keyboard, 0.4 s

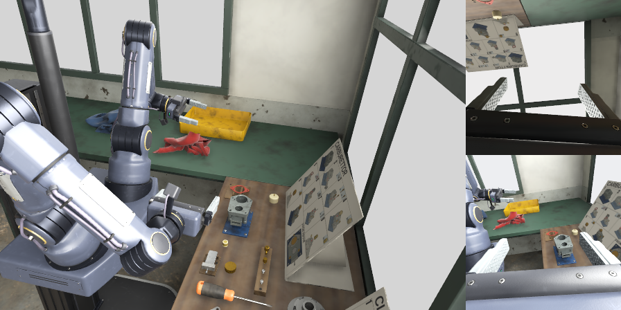R -73 477 617, 25 17 95, 96 4 -26, 110. L -109 518 1213, 97 18 -18, 22 -18 96, 110. Base. Camera 757, 3 50 87, 100 -5 0

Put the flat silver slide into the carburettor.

R> a1 f7 L> f7
